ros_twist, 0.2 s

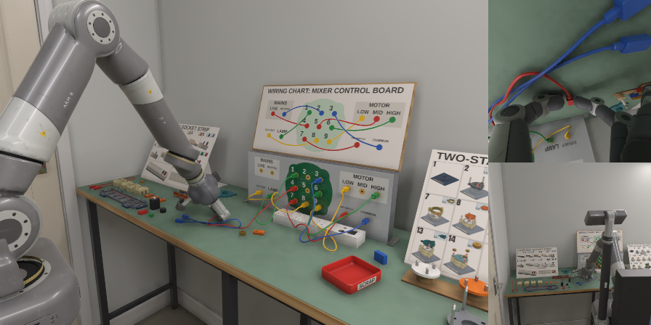R 659 171 11, 56 13 -82, 8 98 21, 16, tips 0 -21 158, 30 125 157, 0 18 161, -30 125 157. Base. Camera 47 -651 416, 65 73 -22, 75 -66 -1

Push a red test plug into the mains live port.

twist: {linear: {x: 0.001, y: 0.001, z: -0.003}, angular: {x: 0.00, y: 0.00, z: 0.00}}
gripper: {position: 0.016}
thumb: {thumb_x: 0.000, thumb_y: 0.000, thumb_z: 0.000}
index: {index_x: 0.000, index_y: 0.000, index_z: 0.000}
middle: {middle_x: 0.000, middle_y: 0.000, middle_z: 0.000}
ring: {ring_x: 0.000, ring_y: 0.000, ring_z: 0.000}
cmd_vel: {linear: {x: 0.000, y: 0.000}, angular: {z: 0.00}}
